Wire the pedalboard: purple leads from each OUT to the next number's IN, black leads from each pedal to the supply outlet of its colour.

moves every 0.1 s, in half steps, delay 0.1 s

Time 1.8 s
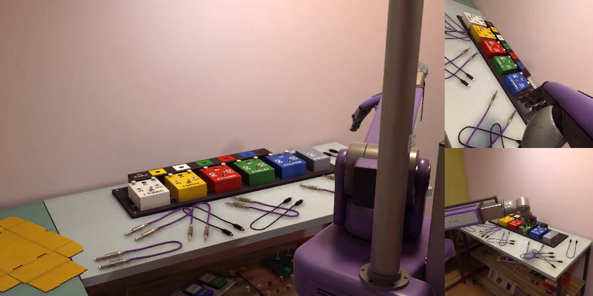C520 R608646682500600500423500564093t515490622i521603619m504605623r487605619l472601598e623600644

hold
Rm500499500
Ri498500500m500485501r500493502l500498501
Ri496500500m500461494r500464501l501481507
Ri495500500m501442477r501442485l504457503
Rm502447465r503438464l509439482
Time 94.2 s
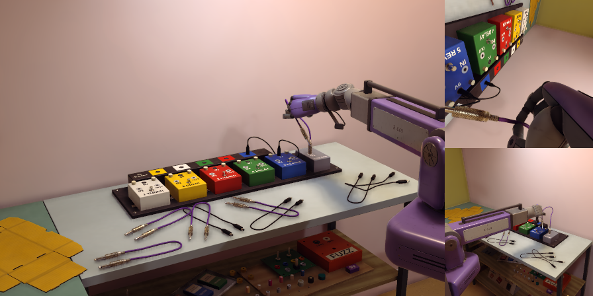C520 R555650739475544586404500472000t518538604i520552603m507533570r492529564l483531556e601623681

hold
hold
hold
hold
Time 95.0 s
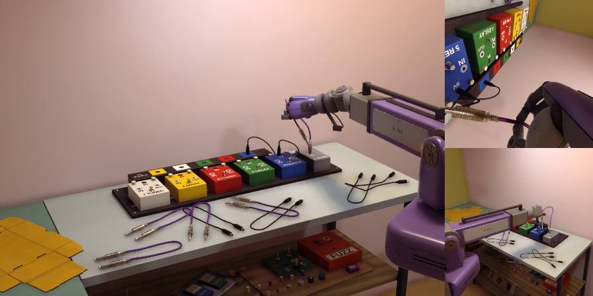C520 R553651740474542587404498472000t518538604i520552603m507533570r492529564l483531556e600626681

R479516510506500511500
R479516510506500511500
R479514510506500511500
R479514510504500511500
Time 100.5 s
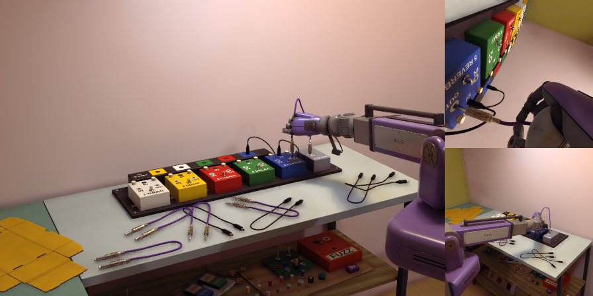C520 R554662737468531590405484472000t517538604i520553603m507533572r492529565l483531557e603642678

Rt500489501i497516503l500501508
Rt501488502i498514503m500501504
Rt500495501i499505501m500501503r500501503l500501505
Rt500499500m500501503
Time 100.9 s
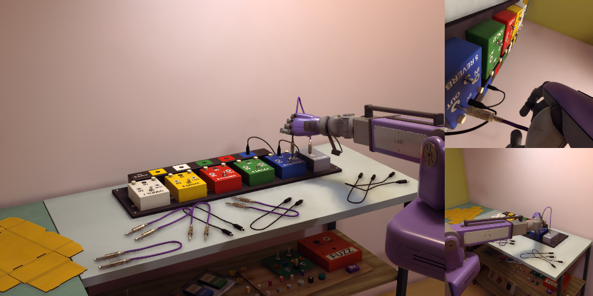C520 R554662737468531590405484472010t517526604i517569605m507534581r491530577l483532566e603643678

R500498500500500498500t500502500i500499500m500501503
R500504502499500492500m499501503
R501512506498502486500m499501503
R501520508497504480500m500501503
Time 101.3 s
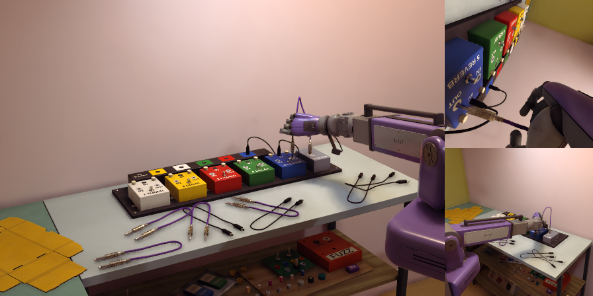C520 R554664738470533589405488472010t517527604i517568605m506535584r491531578l482532570e603642678

R504524509494504479500
R501528508495502483500
R501532506498502488500m500501502
R500534502m500500501
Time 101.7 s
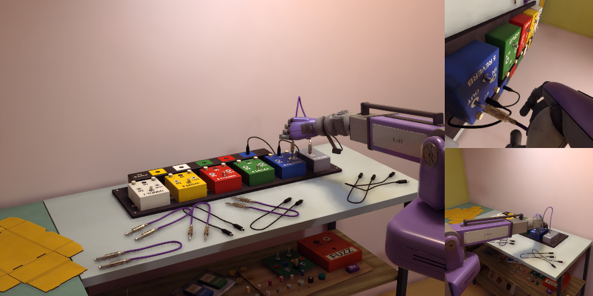C520 R555669740476539589403499474009t517528604i517568605m507536586r491531578l482532570e601641680

R502530500
R502518498
hold
hold
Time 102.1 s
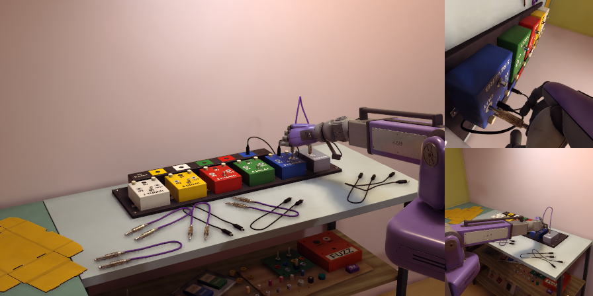C520 R555674740477539589403500475009t517528604i517568605m507536587r491531578l482532570e600645680

hold
hold
R502496500t500501500i500499500
R504496497498500500500t500505498i501495498m500500499r500500498l500500499
R504496497t500501500i500499500m499500500r500500499l500500501
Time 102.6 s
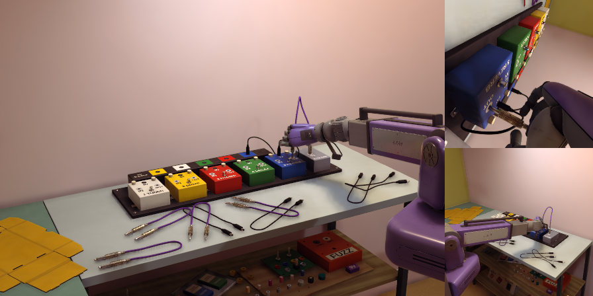C520 R555674740477539589403500475009t517528604i518568605m507536587r491531578l482532570e600645680

Rt500504500i500496500
Ri500496500
hold
Rt500502500i501495499
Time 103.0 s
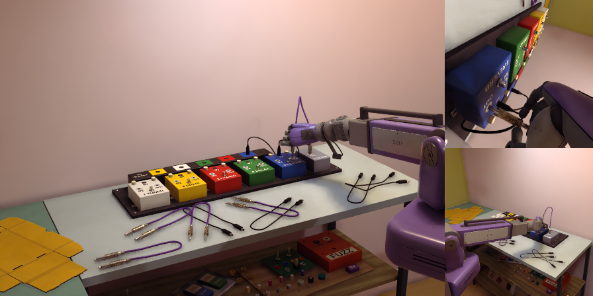C520 R555674739477540589403500475002t517533604i518562605m506536587r491531578l482532571e601645680

Rt500503500i501495499
Ri501495499
Ri500495499
Rt501508496i502491495m501500498r500500498l501500499
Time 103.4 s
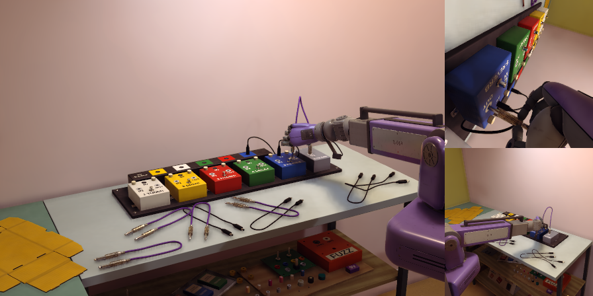C520 R555673739477540589403500475000t517534604i519558604m506536587r491531578l482532571e601645680

R500498500t502517489i503484488m501498496r500499496l501500497
Rt503524483i505479481m501498496l502499496
R500500500t503524483i504479481m500498496r500499496l502499496
R502506500i504479483m500498496r500499496l502500496
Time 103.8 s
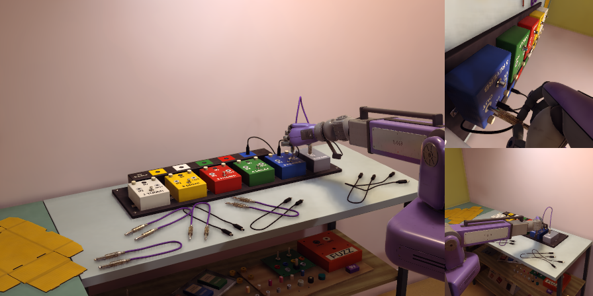C520 R555673739477540589403500475000t517536604i520556602m507534583r492530575l483531567e600645680

R502512498m500498496r500499496l502500496
R502516500m500499496r500499496l501499496
R500520500t504523482m500499496r500499496l501499496
R500522502m500499496r500499496l500499496
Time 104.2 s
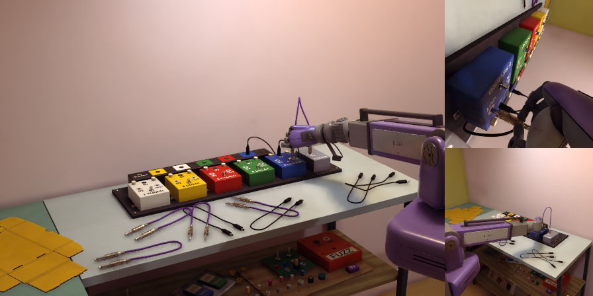C520 R555675739476540589403499475000t516537604i520556602m507532578r492529571l484530562e600646680

R500524502m500499496r500499496
R501526504m500499496r500499496l500501498
R501524506
R501518506m500500497r500500497l500501499
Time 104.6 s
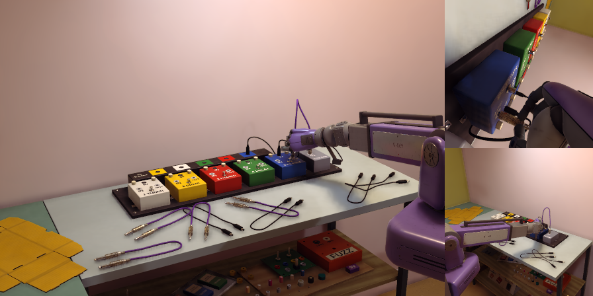C520 R555679739476540589403499475000t516538604i519556603m507531573r492528567l483530558e600649680

R501514506
hold
Rm500501498r500501497
hold
R499508506t503513492i503488492m500500499r500500499
R499502506t499500500i500500501m500499501r500499501
R499498506t500499500i500501500
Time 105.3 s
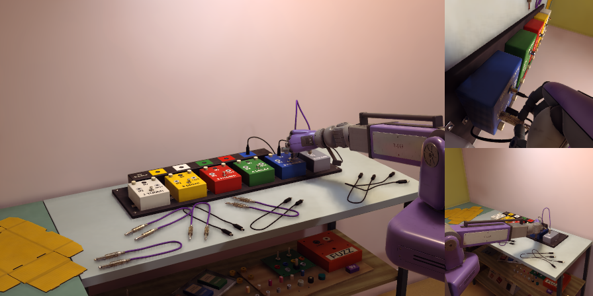C520 R555679738476540589403499475000t515538604i519556603m507532570r492529564l483531557e600649680

R499498506
Rt500499499i500500499
R501498504t500499499
Rt499495499i499504501m500500501r500500501l500500501
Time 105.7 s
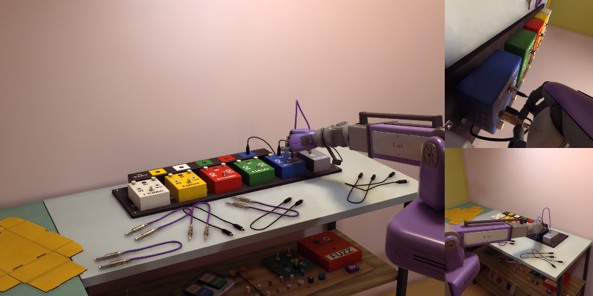C520 R555679739477540589403500475000t516536604i519559603m507531571r492528566l483531557e600649680

R500496502t500491501i499509503m500502506r500500503l500500502
R503490491t501490500i498511503m500501506r499502507l500500509
R507480472t502495500i499507502m499503511l500500506
R515472459496502501500t502500499i500502500m499503509r499501505l500501506
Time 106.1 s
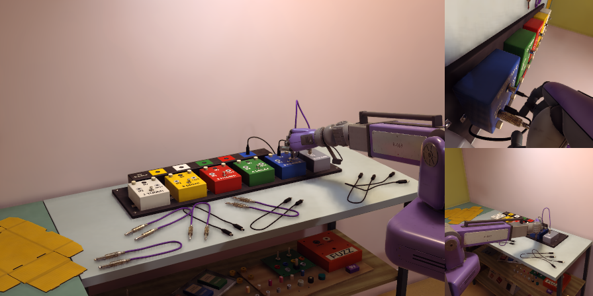C520 R555677738477540589403500475009t516526604i518568605m507532577r492529571l483531562e600648680

R520468454489504504500t501502500i500499500m499503508r500501503
R523474457479508508500m500503504r500501503
R523484468470512511500m500501503r500501503l500501502
R524490477466514512500m500501502r500501503l500501502
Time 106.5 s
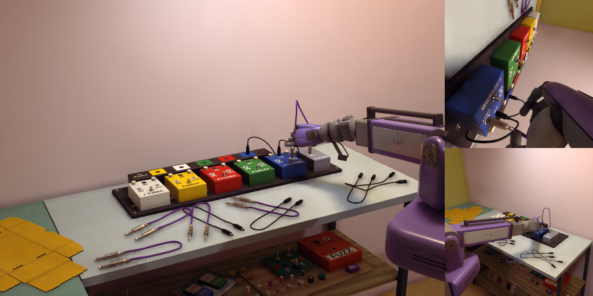C520 R559672729479548585402494479010t517527604i518569606m506536585r492530575l483531566e604642671

R525492481463514511500l500501505
R524492484463516511500
R524492484463518511500
R524494484465520510500
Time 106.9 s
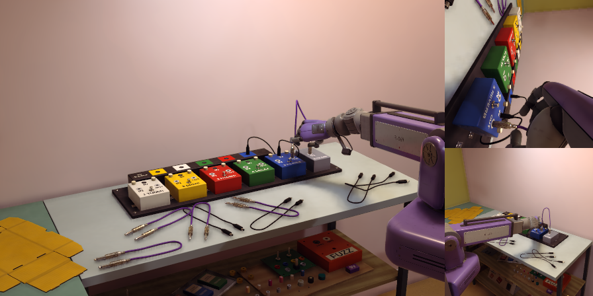C520 R565671725483568571402481495010t517528604i517568606m506536587r492531578l483532570e607636670

R524494484465520510500
R524494484465522510500
R522494484465522510500
R522494484467524508500
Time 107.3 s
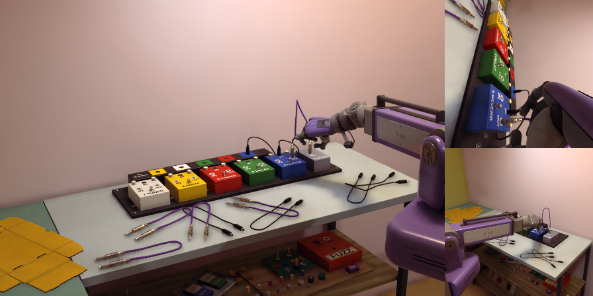C520 R570671721487583555404475514010t517528604i517568606m506536587r492531579l482532570e610632669

R522494486469524508500
R524494486469526508500
R524496486469528508500
R522496486471528507500
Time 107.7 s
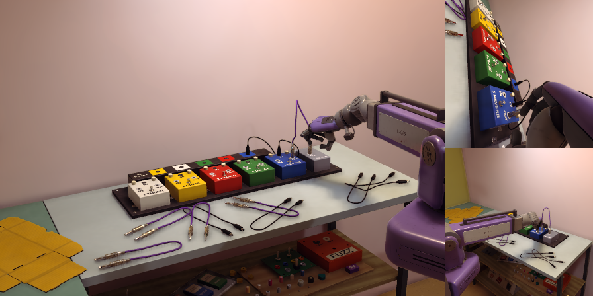C520 R574671718491592537410476536010t517528604i517568606m506536587r492531579l482532570e611628668

R522496488473528507500
R522496488473530507500
R524496488472532505500
R525496490474532505500
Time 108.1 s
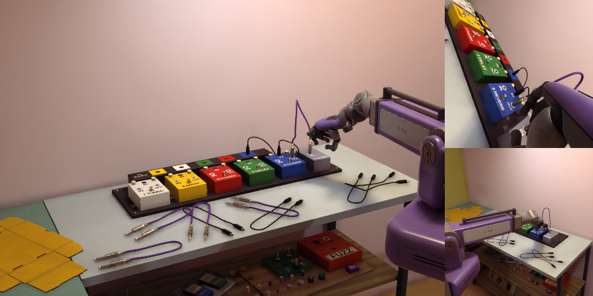C520 R579670715492598521421481558010t517528604i517568606m506536587r492531579l482532570e612625666

R525496492477532506500
R523498494479534506500
R524500496478534504500
R524502498478536504500
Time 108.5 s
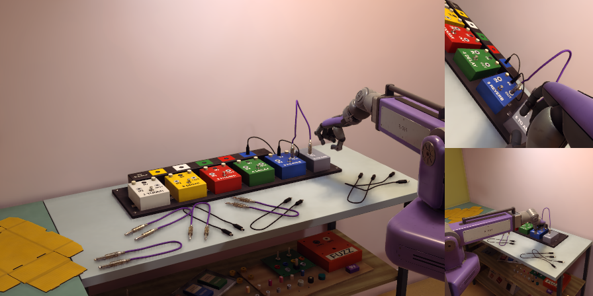C520 R584670713491599507437489577010t517528604i517568606m506536587r492531579l482532570e613622666

R524502500479536506500
R525502502481536505500
R525504504482536503500
R523506504484536503500
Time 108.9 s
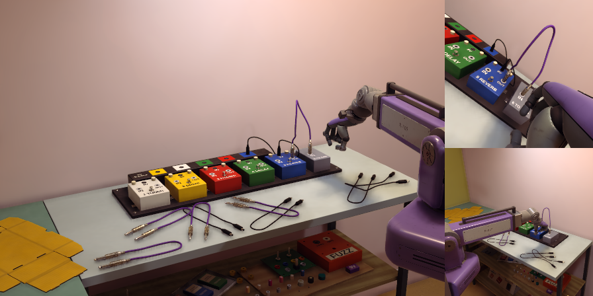C520 R588671713488599496456498590010t517528604i517568606m506536587r492531579l482532570e614622666

R523508504484538503500
R523508504484538503500
R523510504486538502500
R523510502488538502500
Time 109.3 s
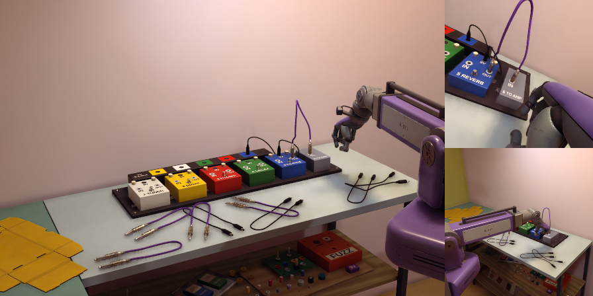C520 R593673713483598488484509598010t517528604i517568606m506536587r492531579l482532570e614621668

R522512500488540502500
R522512500488540502500
R522512500490540502500
R522512500492540501500
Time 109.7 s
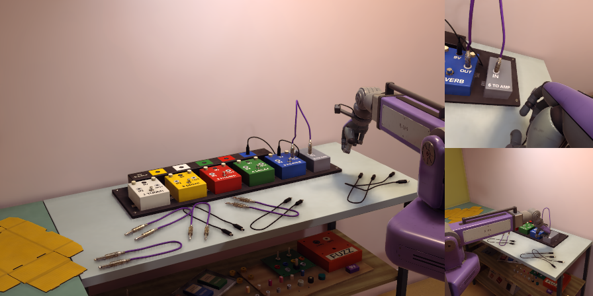C520 R597675714478597486512517598010t517528604i517568606m506536587r492531579l482532570e614622668

R522514498494540501500
R522514498494540501500
R522514498496540501500
R522512498498540500500
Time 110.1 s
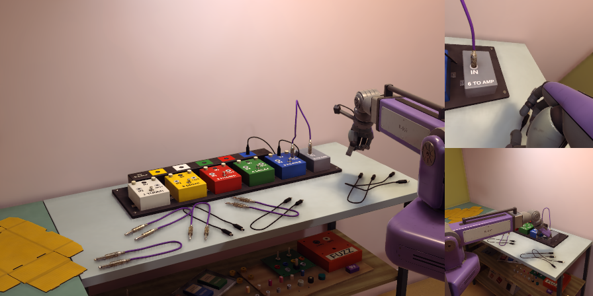C520 R601678714473596488535521591010t517528604i517568606m506536587r492531579l482532570e613624668

R520512498498540498500
R520512497500542498500
R520514497502542498500
R520514497502540500500
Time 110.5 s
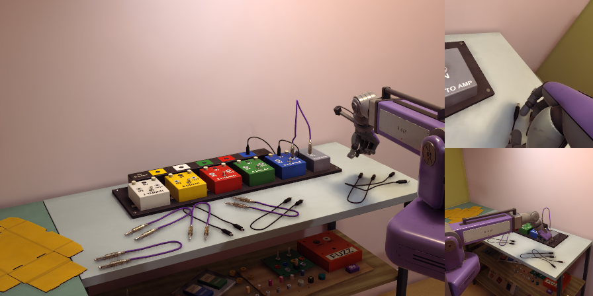C520 R606681713471596497562521575010t517528604i517568606m506536587r492531579l482532570e611626667

R522514496504540499500
R522514496506540497500
R522514496508542497500
R520514497508540497500
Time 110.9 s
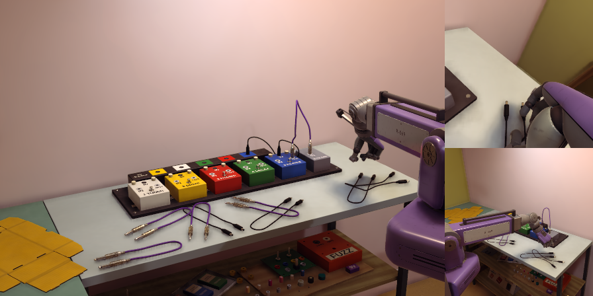C520 R610684713473596507579518558010t517528604i517568606m506536587r492531579l482532570e610629666

R519514495509540496500
R517514495511538496500
R519514495513538496500
R519514495515538495500
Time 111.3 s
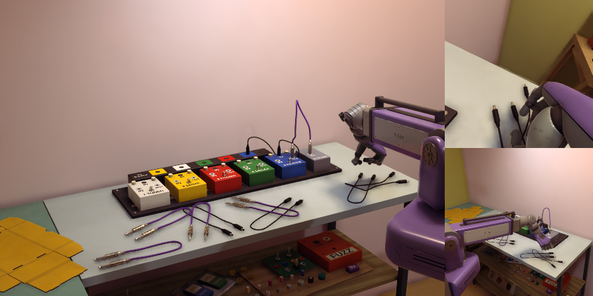C520 R614687713480595523594512533010t517528604i517568606m506536587r492531579l482532570e606634665

R520514497515538493500
R518514497517538493500
R519516495519536493500
R517516495521534494500
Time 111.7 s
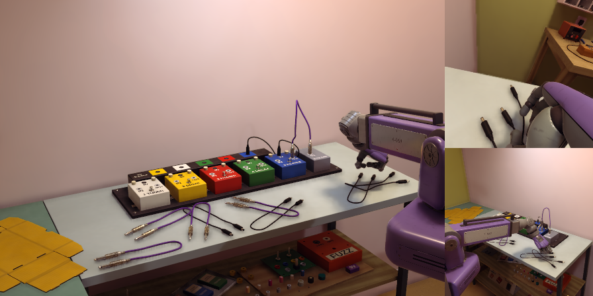C520 R618690713491592538599506509010t517528604i517568606m506536587r492531579l482532570e603639664

R517516495521534494500
R516514497521530494500
R514512498517526493500
R509508496511518496500
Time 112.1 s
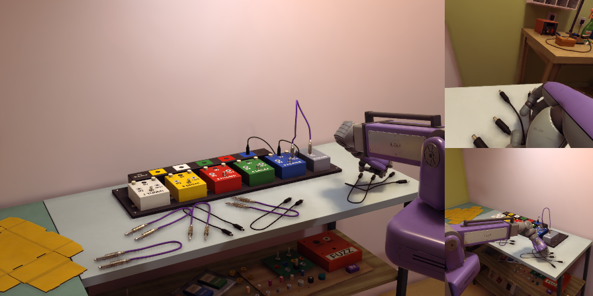C520 R622693712504586551599502488010t517528604i517568606m506536587r492531579l482532570e600645664

hold
R502500500
hold
hold
R503512516
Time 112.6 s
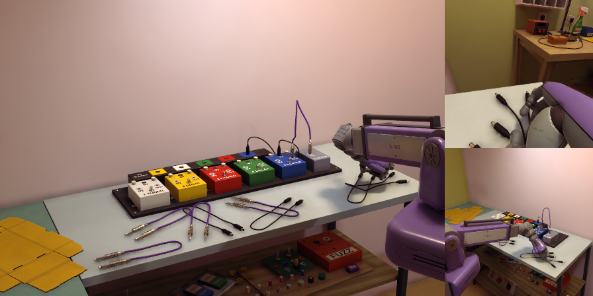C520 R623693713507585553599502484010t517528604i517568606m506536587r492531579l482532570e599646664

R505526530
R506534532l500500501
R506534521498500500500
R504532511
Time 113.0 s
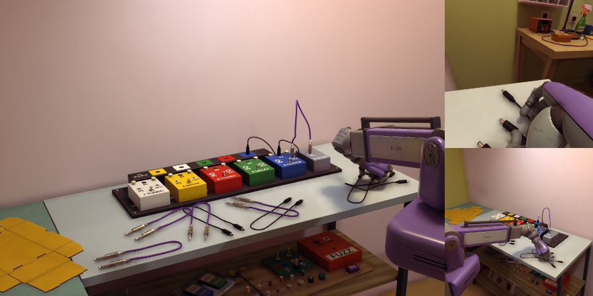C520 R623699717507585553599502484010t517528604i517568606m506536587r492531579l482532570e600650669

R501528506
R500516502
Rt500501500i500498500
Rt500505500i500496500
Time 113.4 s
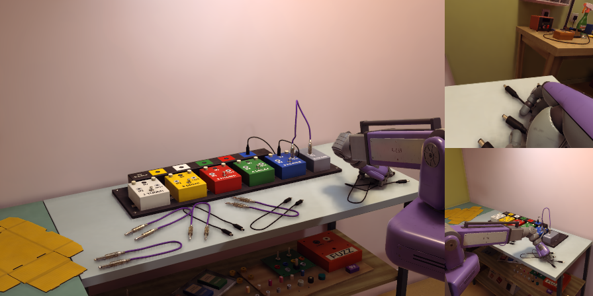C520 R624702718507585552599501484009t517528604i518568605m506536587r492531578l482532570e600654671

hold
Ri500496500
Ri500496500
Ri500496500
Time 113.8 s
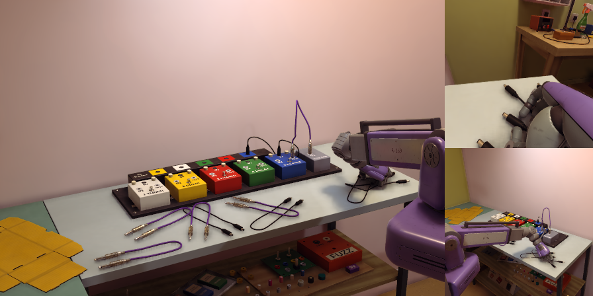C520 R624703718507586551599501484002t518532604i518563604m506536587r492531578l482532570e600654671

Rt499502500i500496500
Rt499503500i500496500
Rt499504500i500496499
Rt499500500i500499500
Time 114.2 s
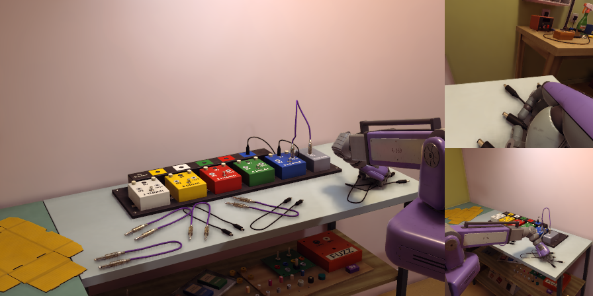C520 R624703718507586551599501484000t518534604i519559604m506536587r492531578l482532570e600654671

Rt500503499i501496498m500499498r500500497l500500499
Rt500504498m500498496r500499496l501499496
Rr500499496
Ri501495497m500498496r500499496l502499496
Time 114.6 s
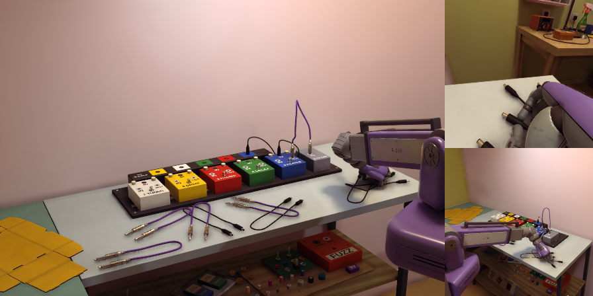C520 R624703718507586551599501484000t518535603i519558604m506535584r491531576l482532568e600654671

Rm501498496r500499496l502500496
Rm501498496r500499496l501500496
Rt500503499m500499496r500499496l501499496
Rm500499496r501499496l500500497
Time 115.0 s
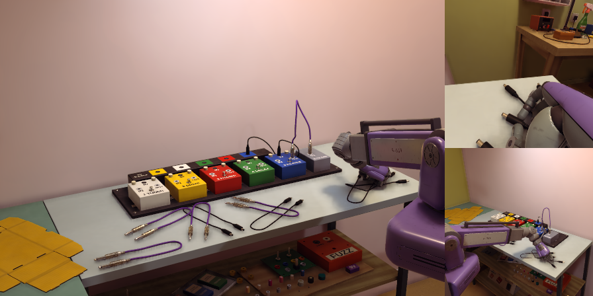C520 R624703718507586551599501485000t518536603i519558604m507532579r491530573l484531562e600654671

R498504502t500505497i501493496r501499496
R498498502t500511494i502488493m500500497r501499496
R498492502t501517490i503483488m500500497r500499496l500500499
R498486500t502517490m500500497r500499496l500500498
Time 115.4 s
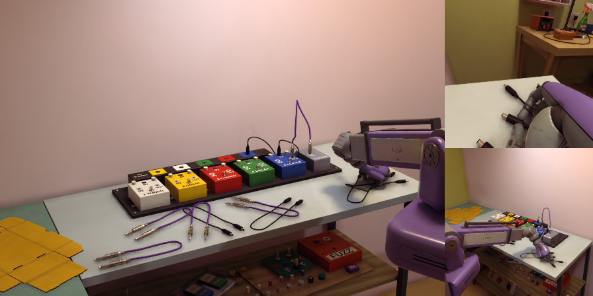C520 R624702718507586551599501485000t518537603i520557604m507532576r492529570l484531560e600654671

R498480498502500500500i503484488m500500497r500499496
R497470494t503513492i502488492m500500497r500500496l500500498
R494464489500498498500t502508495i501492496m500500497r500500496l500500498
R477466476497492492500m500500497
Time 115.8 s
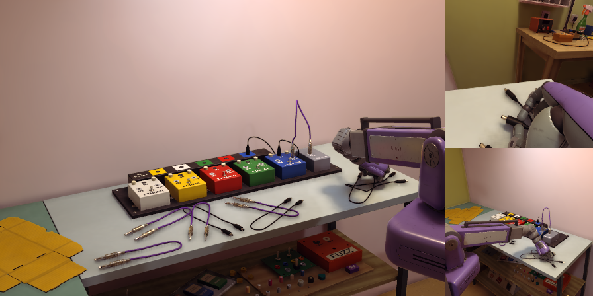C520 R623698718507585552599501485000t516537604i519556603m507532572r492528566l483531557e600651670

R459472463493486485500r500500497
R447480453491482481500i501492495
R442486449490480479500t502509494i501491494l501500501
R440490448490478479500t502511493i502489492
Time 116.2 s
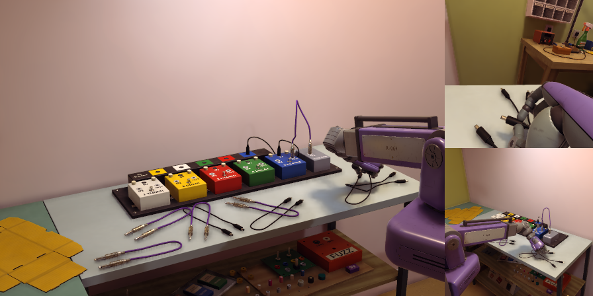C520 R614692709512587548599489497000t517537605i519556604m507532570r492528564l483531556e591647660

R438490448490478479500t502513492i503488491
R438488450490480479500t502514490i503487490
R437488452490480477500t503516489i503485489l500500501
R435490453488478478500t504518488i504484488
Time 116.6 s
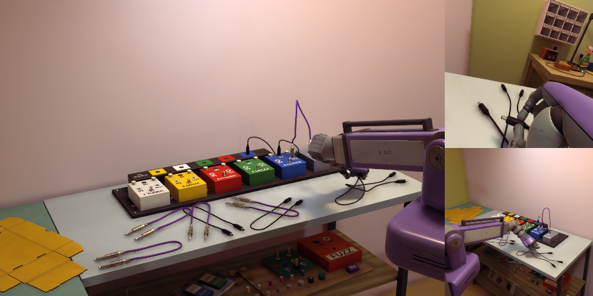C520 R603691700517588545596476511000t516537604i519556603m507532570r492528564l484531556e582648652

R433492453488478480500
R433492455488478480500
R431492457488480480500
R432492459488480480500
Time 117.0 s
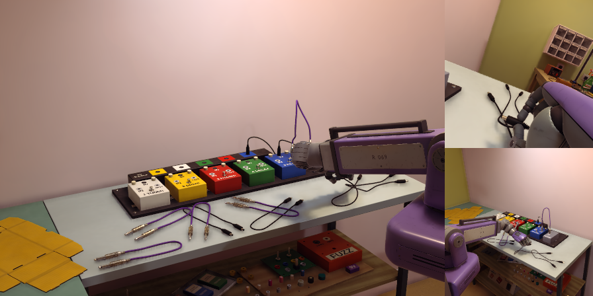C520 R588689689525588541588461529000t517537605i519556603m507532570r492528564l483531556e568649640

R430492460488478480500
R428494462490478479500
R428494462490478479500
R427494464488478480500
